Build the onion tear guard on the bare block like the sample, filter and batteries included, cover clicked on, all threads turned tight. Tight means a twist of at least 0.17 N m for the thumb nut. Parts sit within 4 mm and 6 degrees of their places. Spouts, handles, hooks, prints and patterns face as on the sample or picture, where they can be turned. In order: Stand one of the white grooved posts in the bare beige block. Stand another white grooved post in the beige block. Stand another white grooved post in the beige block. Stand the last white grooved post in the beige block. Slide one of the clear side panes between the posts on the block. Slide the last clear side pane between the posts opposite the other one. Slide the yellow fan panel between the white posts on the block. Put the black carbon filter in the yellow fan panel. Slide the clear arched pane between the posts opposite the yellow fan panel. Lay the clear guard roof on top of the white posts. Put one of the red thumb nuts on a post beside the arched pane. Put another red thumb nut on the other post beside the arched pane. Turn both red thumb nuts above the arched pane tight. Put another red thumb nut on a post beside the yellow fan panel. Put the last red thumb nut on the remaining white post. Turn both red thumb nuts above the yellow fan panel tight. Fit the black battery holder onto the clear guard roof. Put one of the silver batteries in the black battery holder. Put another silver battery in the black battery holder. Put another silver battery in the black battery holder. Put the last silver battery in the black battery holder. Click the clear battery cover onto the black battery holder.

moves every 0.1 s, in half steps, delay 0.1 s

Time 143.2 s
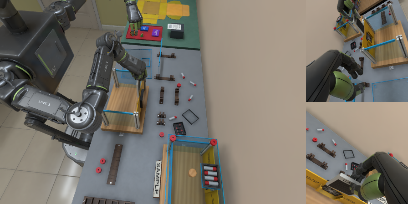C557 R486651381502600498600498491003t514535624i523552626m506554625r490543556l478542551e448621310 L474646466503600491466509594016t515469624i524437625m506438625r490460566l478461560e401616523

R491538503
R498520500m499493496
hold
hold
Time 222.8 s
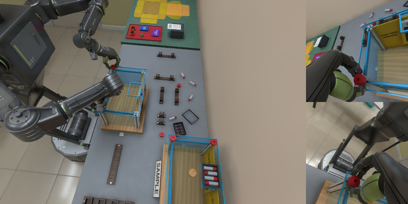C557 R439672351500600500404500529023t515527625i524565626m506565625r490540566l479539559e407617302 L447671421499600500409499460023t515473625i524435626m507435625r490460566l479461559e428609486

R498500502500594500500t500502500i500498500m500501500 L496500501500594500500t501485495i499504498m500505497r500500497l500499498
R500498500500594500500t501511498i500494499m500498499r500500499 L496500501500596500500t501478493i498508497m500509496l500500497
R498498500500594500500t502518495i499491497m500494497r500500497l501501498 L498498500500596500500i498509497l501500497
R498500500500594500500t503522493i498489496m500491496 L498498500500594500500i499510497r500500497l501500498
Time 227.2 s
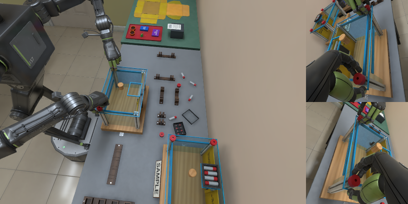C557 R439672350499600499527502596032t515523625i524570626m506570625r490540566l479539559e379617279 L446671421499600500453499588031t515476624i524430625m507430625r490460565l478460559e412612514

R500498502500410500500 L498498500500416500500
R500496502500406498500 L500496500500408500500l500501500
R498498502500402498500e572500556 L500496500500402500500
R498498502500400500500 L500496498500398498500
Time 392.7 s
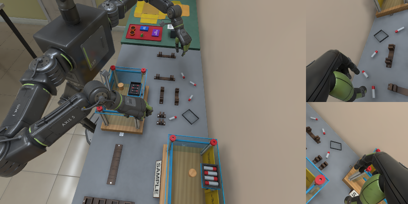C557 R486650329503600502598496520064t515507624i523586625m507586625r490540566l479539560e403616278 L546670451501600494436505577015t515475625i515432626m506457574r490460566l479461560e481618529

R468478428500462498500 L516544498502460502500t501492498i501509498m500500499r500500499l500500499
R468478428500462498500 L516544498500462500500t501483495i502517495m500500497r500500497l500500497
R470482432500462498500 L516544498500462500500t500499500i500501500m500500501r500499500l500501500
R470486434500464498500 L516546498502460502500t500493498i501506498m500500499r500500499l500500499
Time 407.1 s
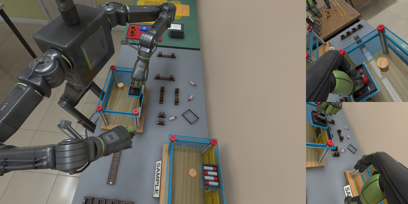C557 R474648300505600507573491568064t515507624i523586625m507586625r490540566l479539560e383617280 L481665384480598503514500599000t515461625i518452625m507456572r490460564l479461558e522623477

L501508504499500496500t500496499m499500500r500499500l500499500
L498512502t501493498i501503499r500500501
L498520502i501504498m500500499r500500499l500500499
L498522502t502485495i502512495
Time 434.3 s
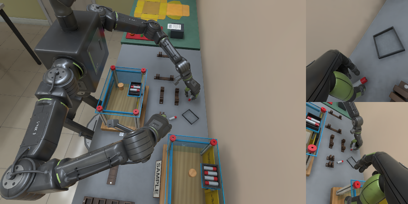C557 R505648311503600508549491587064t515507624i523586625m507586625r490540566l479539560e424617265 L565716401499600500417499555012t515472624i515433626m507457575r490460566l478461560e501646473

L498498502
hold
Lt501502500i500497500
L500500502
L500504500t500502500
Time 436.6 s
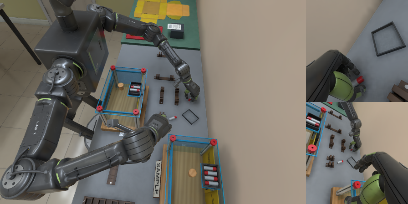C557 R505648311503600508549491587064t515507624i523586625m507586625r490540566l479539560e424617265 L566721401500600500416500555013t515473624i515432626m507457575r490460566l478461560e500649471

Lt500497500i501504500
Lt500497500i501504500
Lt500497500i500504500
Lt500497500i500504500
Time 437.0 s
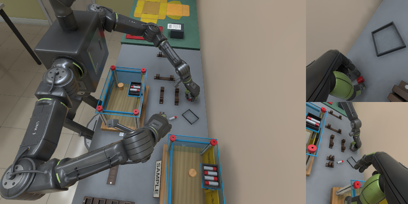C557 R505648311503600508549491587064t515507624i523586625m507586625r490540566l479539560e424617265 L566721401500600500416500555006t515468624i516437626m507457575r490460566l478461560e500649471

Lt500497500i500504500
Lt500496500i501505500
Lt500499500i501502499
Lt500495498i501507497m500500498r500500499l500500499
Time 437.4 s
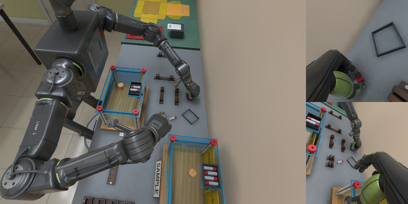C557 R505648311503600508549491587064t515507624i523586625m507586625r490540566l479539560e424617265 L566721401500600500416500555003t515466625i516440626m507457575r490460566l478461560e500649471

Lt501490497i502511496m500500497r500500497l501500497
Lt501487496i502513496m500500497
Lm500500497r500500497l501499497
Lm500500497r500500497l501499497
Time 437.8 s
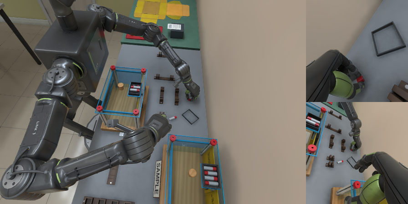C557 R505648311503600508549491587064t515507624i523586625m507586625r490540566l479539560e424617265 L566721401500600500416500555001t515465624i516442625m507457572r490460563l479461557e500649471

Lm500500497
Lm500500497r500500497l500500498
hold
Lm500500497r500499497l500500498
L498482502
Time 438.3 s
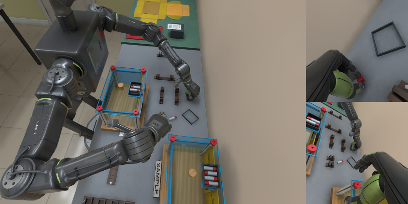C557 R505648311503600508549491587064t515507624i523586625m507586625r490540566l479539560e424617265 L566721401500600500416500555001t515465624i516442625m507456568r490460559l479460554e500649471

L498458502500502500500t502487496m500500497r500499498l500499498
L494428501500508502500
L486408498497518506500
L474398496497526508500m500499498r500499499l500499499
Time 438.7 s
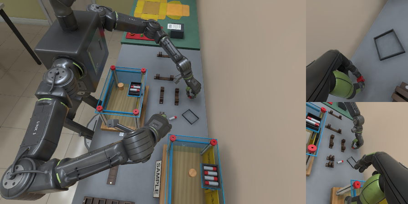C557 R505648311503600508549491587064t515507624i523586625m507586625r490540566l479539560e424617265 L565711401498600500419499558001t515465624i516442625m507456564r490459557l478459551e501646474

L459402491497528508500e506452527
L441410486497530508500e504456525
L428422482496530510500
L418434480494530509500
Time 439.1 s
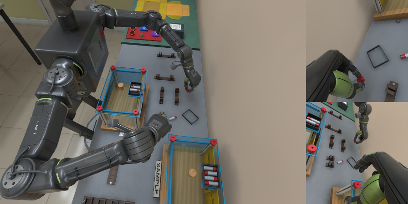C557 R505648311503600508549491587064t515507624i523586625m507586625r490540566l479539560e424617265 L555691398493600498433497574002t515465624i516442625m507455563r490458556l478458551e502636480

L411444477494530509500
L405452476496530510500
L403458476496528510500
L403460476496528510500e502486502
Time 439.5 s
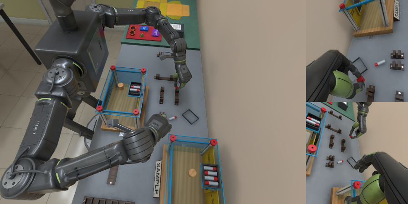C557 R505648311503600508549491587064t515507624i523586625m507586625r490540566l479539560e424617265 L536679392486599497451496587002t515465624i516442625m507455562r490458556l478458551e501632484

L403462476496528510500e505482497
L405460474496528510500e505488493
L403460474496528510500
L403460476496528510500
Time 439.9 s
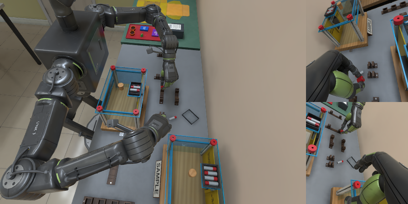C557 R505648311503600508549491587064t515507624i523586625m507586625r490540566l479539560e424617265 L516671387480598498470496595002t515465624i516442625m507455562r490458556l478458551e502629485

L403460476496528510500
L403462476497528508500
L403464474495528507500
L405472476494526509500e512494467
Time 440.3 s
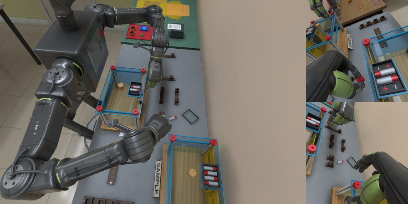C557 R505648311503600508549491587064t515507624i523586625m507586625r490540566l479539560e424617265 L495663381474597501491497600002t515465624i516442625m507455562r490458556l478458551e503628480

L413482477496526510500
L436496483497520506500
L461510491497512504500
L480512499500506502500
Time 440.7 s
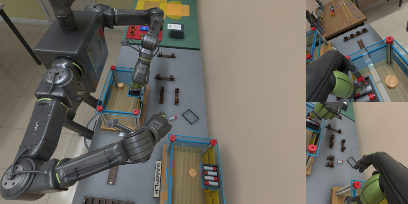C557 R505648311503600508549491587064t515507624i523586625m507586625r490540566l479539560e424617265 L480660376470595503506499600002t515465624i516442625m507455562r490458556l478458551e506628473

L492506501500502502500t503487495i501511496r499499500
hold
L500498502
hold
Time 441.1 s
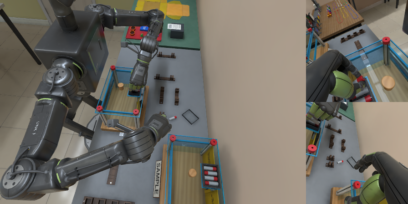C557 R505648311503600508549491587064t515507624i523586625m507586625r490540566l479539560e424617265 L477662376469595503509500600001t517465624i516441625m507455562r490457556l478458551e506630472

L498504502500500498500
L496512499499498494500
L496516499499498494500
L500518502
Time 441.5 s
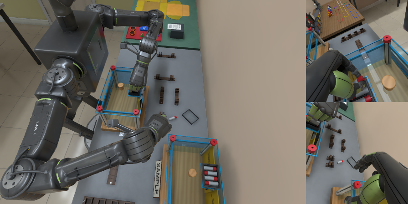C557 R505648311503600508549491587064t515507624i523586625m507586625r490540566l479539560e424617265 L477664375471596503508500600001t517465624i516441625m507455562r490457556l478458551e506630472

L504514503
L508510501t500488496
hold
hold
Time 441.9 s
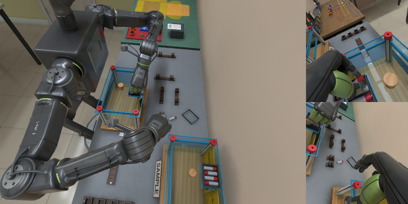C557 R505648311503600508549491587064t515507624i523586625m507586625r490540566l479539560e424617265 L478667375471596503508500600001t517465624i516441625m507455562r490457556l478458551e505632472

L504498503500498498500
hold
hold
L500498502500500500500
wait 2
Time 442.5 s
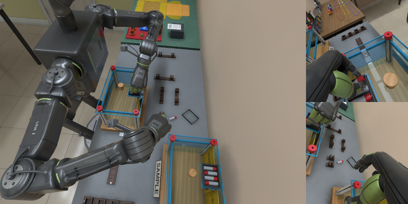C557 R505648311503600508549491587064t515507624i523586625m507586625r490540566l479539560e424617265 L478667375472596503508499600001t517465624i516441625m507455562r490457556l478458551e505631472

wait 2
Lt499494498i501506498
L504500503t501500500i500501500
Lt500502500i500498500
Lt500503500i500496500
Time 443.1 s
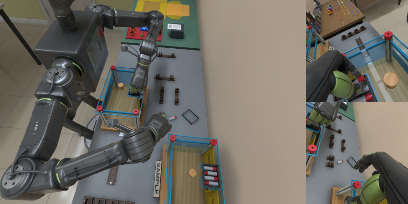C557 R505648311503600508549491587064t515507624i523586625m507586625r490540566l479539560e424617265 L478667375472596503508499600003t518466624i516441626m507455562r490457556l478458551e505632472

hold
hold
Lt499501500i499498500m500500502r500501502l500501501
Lr500500503
Lt498501500m500501507r500501504l501502505
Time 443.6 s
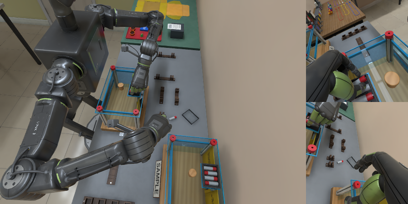C557 R505648311503600508549491587064t515507624i523586625m507586625r490540566l479539560e424617265 L479667375472596503508499600008t517469624i516437626m507455563r490457556l478458551e505632472

L500498502m499501504r501503504l501501503
L500496500m499502505r500503504l501501506
L500494502m500501504r500502503
Lr500500502
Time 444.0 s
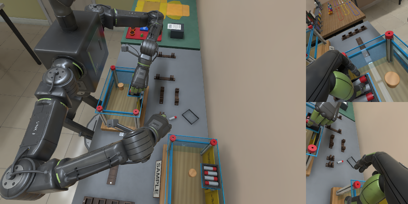C557 R505648311503600508549491587064t515507624i523586625m507586625r490540566l479539560e424617265 L479667375472596503508499600008t516469624i515436626m506457568r490460562l478460556e505632472

Lm500500502r500500502l500500502
L498498502m500500502
Lm500499502r500500502
L498498502r500499501
Lt500497501i501506500m499499501r500499501
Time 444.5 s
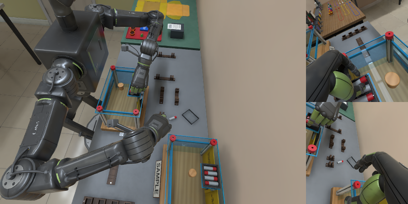C557 R505648311503600508549491587064t515507624i523586625m507586625r490540566l479539560e424617265 L479667375472596503508499600008t516469624i515436626m507458573r490461565l478461559e505631472

L495502503
Lt500496500i501506500
Lt499494500i500506500
Li500506500
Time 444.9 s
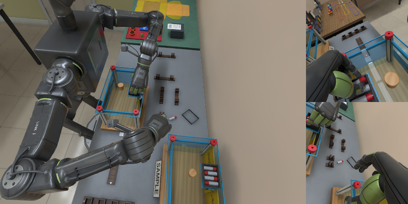C557 R505648311503600508549491587064t515507624i523586625m507586625r490540566l479539560e424617265 L479667375472596503508499600003t516467625i516441626m506457574r490460566l478461560e505632472

Lt500499499i500503499
Lt501494497i501507497m500500499r500500499l501500499
Lt501493497i502508497m501500497r500500497l501500497
Lt500492498i501509497
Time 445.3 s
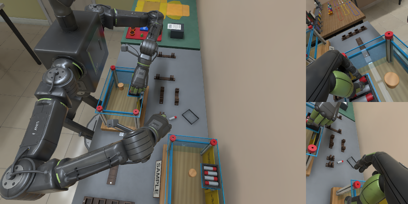C557 R505648311503600508549491587064t515507624i523586625m507586625r490540566l479539560e424617265 L479667375472596503508499600000t515465624i516443626m506457574r490460566l479461559e505632472

Lm500500497r500500497l500500497
L500498502i501509497m500500497r500500497
L502498502m500500497l500499498
Lm500500497r500499498
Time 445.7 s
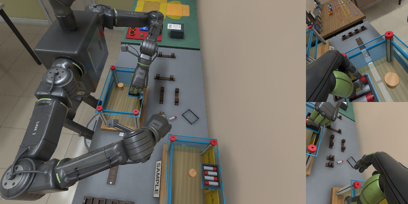C557 R505648311503600508549491587064t515507624i523586625m507586625r490540566l479539560e424617265 L479667375472596503508499600000t515463624i516444626m506456570r490460562l479461556e505632472

L502500502
hold
hold
Lt500495499i501507498l500500499
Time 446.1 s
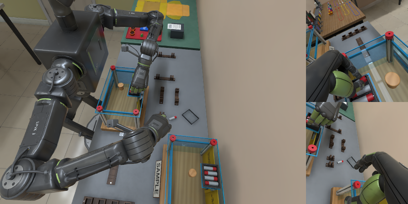C557 R505648311503600508549491587064t515507624i523586625m507586625r490540566l479539560e424617265 L479667375471596503508499600000t516463624i516444626m506456567r490459560l478460554e505632472

Lt500498499i500502499l500500499
Lt500501500i500499500l500500501
Lt500503500i500497500l500500501
Lt499505500i499495500
L500498502t499508500i499492499m500500502r500500502l500500502
Lt499505500i499492499m500500505r500501504l501501503
Lt499502500i499496500m500500505r500501505
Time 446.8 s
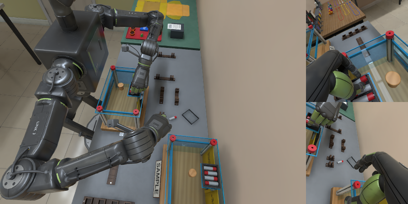C557 R505648311503600508549491587064t515507624i523586625m507586625r490540566l479539560e424617265 L480667375472596503508499600006t516468624i515439625m506456567r490459560l478460555e505632472

Lm500500504r500501503l501501503
Li500501500r500500502l500500502
Li500502500m500500502
L498496502
hold
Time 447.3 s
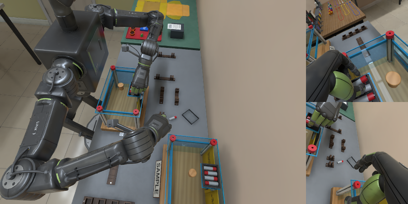C557 R505648311503600508549491587064t515507624i523586625m507586625r490540566l479539560e424617265 L480667375472596503508499600010t515470624i515435625m507457573r490460565l479461559e505632472

L500496502
hold
hold
hold
L497490504
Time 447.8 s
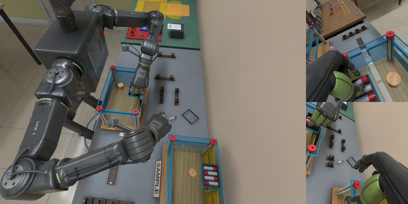C557 R505648311503600508549491587064t515507624i523586625m507586625r490540566l479539560e424617265 L480667375472596503508499600009t515470624i515436625m507457574r490460566l479461559e505631472

L497482504
L497480504
L497482504502500498500
L500488510507500493500
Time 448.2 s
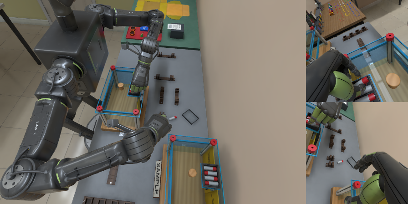C557 R505648311503600508549491587064t515507624i523586625m507586625r490540566l479539560e424617265 L480664375472596503508499600009t515470624i515436625m507457574r490460566l479461559e506630472

L501492516512500486500
L501496518512502486500
L501498516510502488500
L500506512508500491500
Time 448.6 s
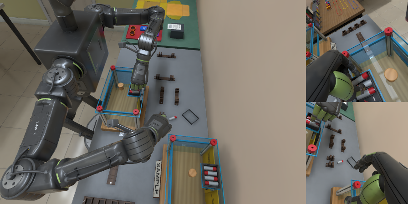C557 R505648311503600508549491587064t515507624i523586625m507586625r490540566l479539560e424617265 L481663378480597511508490599009t515470624i515436625m507457574r490460566l479461559e506625471

L499512508
L499516504
L500518502
L498520502
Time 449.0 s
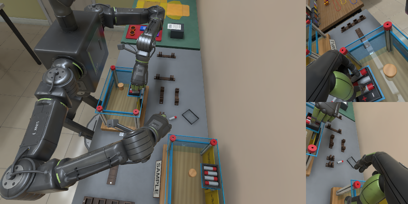C557 R505648311503600508549491587064t515507624i523586625m507586625r490540566l479539560e424617265 L481665379483598514507488599009t515470624i515437625m507457574r490460566l479461559e507624471

L498520502
L498520502i499495501
L498518502
L498520502i499492502
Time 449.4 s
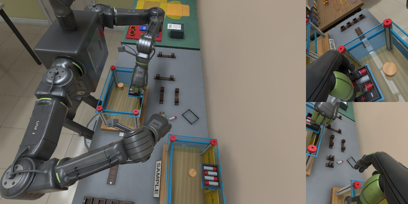C557 R505648311503600508549491587064t515507624i523586625m507586625r490540566l479539560e424617265 L481668379483598513507488599007t515471624i516441624m507457574r490460566l479461559e506626471

Li499491502
Li498490503
Lt500499501i498489503
Li498488503
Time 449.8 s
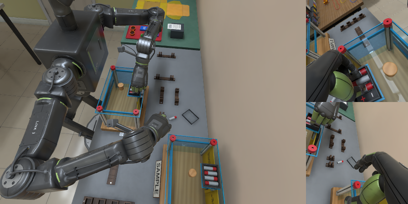C557 R505648311503600508549491587064t515507624i523586625m507586625r490540566l479539560e424617265 L481668379483598514507487599007t515471624i516442624m507457574r490460566l479461559e507626470

Li498486502
Li498486502
Li497485502
L498524502i497485502
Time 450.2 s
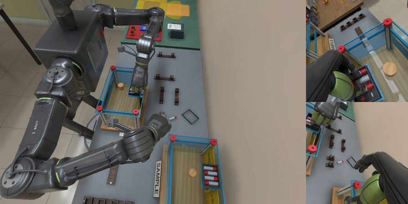C557 R505648311503600508549491587064t515507624i523586625m507586625r490540566l479539560e424617265 L481668379483598514507487599007t515470624i516440624m507457574r490460566l479461559e507626470

L498528500i497484502
L498530500i497483502
L498532500t499499500
Li497482503
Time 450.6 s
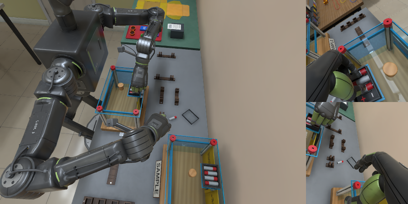C557 R505647311503600508549491587064t515507624i523586625m507586625r490540566l479539560e424617265 L481668379484598514507487599007t515471625i516440624m507457574r490460566l479461559e507626470

Li496481503
L498532502i496480503
Lt499498500i496479503
L498528502i496478503
L498516502i496477503
L498504502t499498500i496476503
L498492500i496476503
